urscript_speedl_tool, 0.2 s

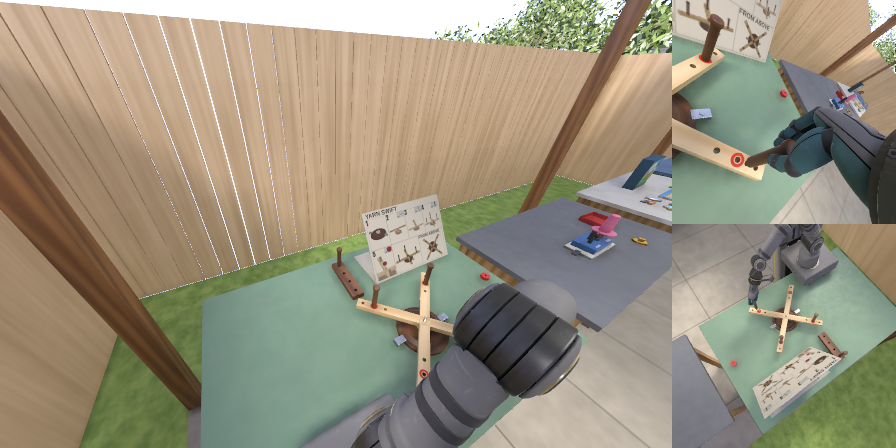R 465 564 383, 0 100 0, 56 0 83, 11, tips 13 26 104, 17 49 104, 4 51 105. Base. Camera 728, 0 55 84, 100 0 0

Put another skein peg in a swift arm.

speedl(in_tool([0.026, 0.002, 0.006, 0.00, 0.00, 0.00]), a=5)
rq_move(255)
set_thumb([0.000, 0.000, 0.000])
set_index([0.000, 0.000, 0.000])
set_middle([0.000, 0.000, 0.000])
set_base([0.000, 0.000, 0.00])
